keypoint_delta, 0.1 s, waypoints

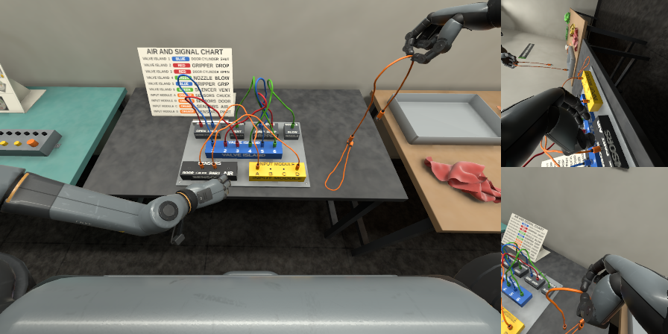R 391 263 487, -34 94 -3, -10 -1 99, 0, tips 18 35 108, 24 50 109, 6 45 64, -14 42 56. L -118 576 291, -12 73 67, -97 6 -23, 24, tips 17 -26 123, 25 -67 125, 6 -68 124, -14 -68 121. Base. Head 0 57. Camera 714, 0 84 54, 100 0 0

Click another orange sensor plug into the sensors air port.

R500500500500500496499500505t501508497i500495497m500500500r500500500 L499500501505500501496500499t500499500i500500500m500500500r500500500 B500500500
